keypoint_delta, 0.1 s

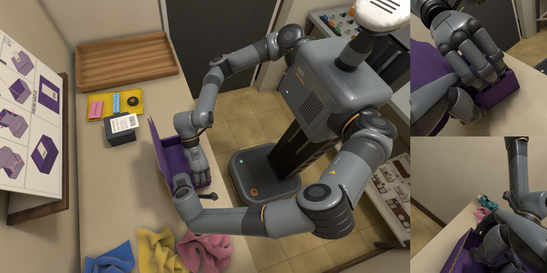R 16 772 266, 6 98 -19, 34 -20 -92, 31, tips 17 23 124, 26 70 125, 6 70 125, -15 71 120. L -46 818 219, 1 100 -4, 32 -4 -95, 11, tips 16 -32 124, 25 -59 125, 6 -59 124, -13 -56 121. Base. Camera 857, 3 87 49, 100 -4 0

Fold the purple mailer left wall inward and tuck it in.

R500518497498501511501503502t500500500i500503501m500500500r500500500 L498501499499501504502501496t501499499i500500500m500500500r500501500 B500500500
